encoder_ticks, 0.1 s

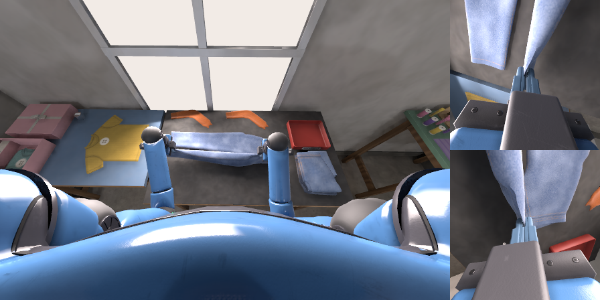R joints -4 -4 126 -1 -107 -86, 435 -195 123, 25 0 -97, 97 -1 25, 4. L joints 11 2 115 3 -103 -100, 473 283 103, 23 -1 -97, -97 0 -23, 5. Torso joints 668. Base. Head 0 62. Camera 95 0 815, 47 0 -88, 0 -100 0
2001,1997,3476,2034,835,1069,4,2178,2066,3357,2082,871,905,5,668,0,0,2048,2047,2753

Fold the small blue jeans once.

2006,2030,3446,2035,830,1064,6,2166,2124,3290,2077,868,916,7,668,0,0,2048,2047,2753
